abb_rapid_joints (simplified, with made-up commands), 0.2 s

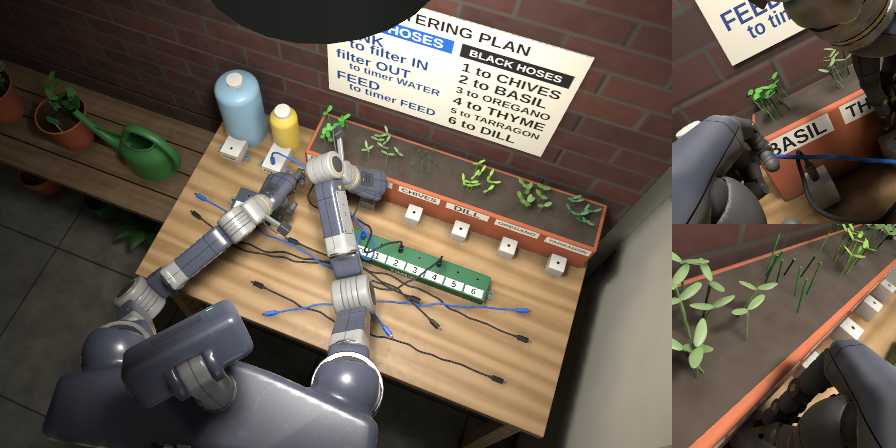R joints -6 58 -18 53 -23 -102 98, 662 -191 949, 23 6 -97, 11 -99 -3, 0, tips 15 38 125, 23 46 124, 6 54 126, -10 42 60, -21 40 55. L joints 23 44 -63 92 18 -50 40, 603 -18 971, 33 -35 -88, -88 22 -42, 26, tips 16 -18 106, 16 -75 108, 6 -44 74, -10 -40 66, -22 -39 59. Torso joints 589. Base. Camera -111 -236 2372, 42 7 -91, 14 -99 -2
T_ROB_R: MoveAbsJ [-5.5,58.3,-17.6,52.8,-22.7,-102.4,98.0], v10, fine, tool0;
T_ROB_R: g_MoveTo 0.0;
T_ROB_R: Set_thumb [14.8,37.7,124.9];
T_ROB_R: Set_index [22.7,46.0,124.2];
T_ROB_R: Set_middle [5.9,54.2,125.9];
T_ROB_R: Set_ring [-9.8,41.7,60.3];
T_ROB_R: Set_little [-21.1,40.4,55.0];
T_ROB_L: MoveAbsJ [23.5,44.4,-63.1,91.5,17.6,-50.2,40.4], v10, fine, tool0;
T_ROB_L: g_MoveTo 26.1;
T_ROB_L: Set_thumb [16.0,-18.3,106.4];
T_ROB_L: Set_index [16.4,-74.9,107.7];
T_ROB_L: Set_middle [6.5,-43.8,74.3];
T_ROB_L: Set_ring [-10.0,-40.2,65.9];
T_ROB_L: Set_little [-21.6,-38.8,59.5];
Set_torso [588.8];
Set_base [0.0,0.0,0.0];

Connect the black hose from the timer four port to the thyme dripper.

T_ROB_R: MoveAbsJ [-5.5,58.4,-17.6,52.4,-22.7,-102.6,97.7], v10, fine, tool0;
T_ROB_R: Set_thumb [15.9,44.5,122.9];
T_ROB_R: Set_index [23.1,48.1,124.2];
T_ROB_R: Set_middle [6.2,51.0,123.8];
T_ROB_R: Set_ring [-9.7,42.3,59.3];
T_ROB_R: Set_little [-20.7,40.4,55.3];
T_ROB_L: MoveAbsJ [23.4,44.5,-63.1,91.5,17.6,-50.2,40.4], v10, fine, tool0;
T_ROB_L: g_MoveTo 25.7;
T_ROB_L: Set_thumb [15.7,-18.6,107.0];
T_ROB_L: Set_index [16.4,-75.0,107.6];
T_ROB_L: Set_middle [6.5,-43.2,73.6];
T_ROB_L: Set_ring [-10.1,-39.6,65.8];
T_ROB_L: Set_little [-21.3,-38.7,59.4];
